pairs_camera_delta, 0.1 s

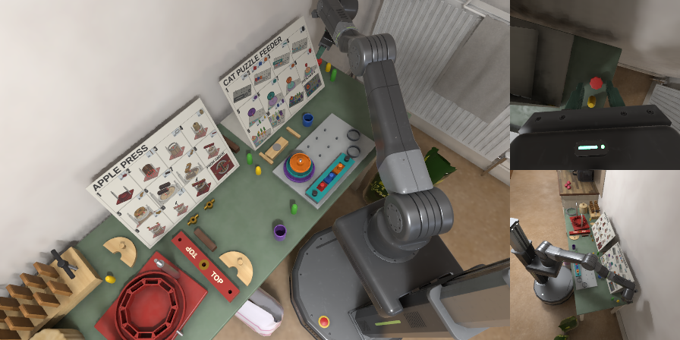R 270 -489 1356, -21 36 91, 39 -82 41, 41. Base. Camera 1068, -3 -45 -89

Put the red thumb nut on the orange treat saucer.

position x=+2 y=+7 z=+15 rotation rx=+0.5 ry=+0.0 rz=+0.0
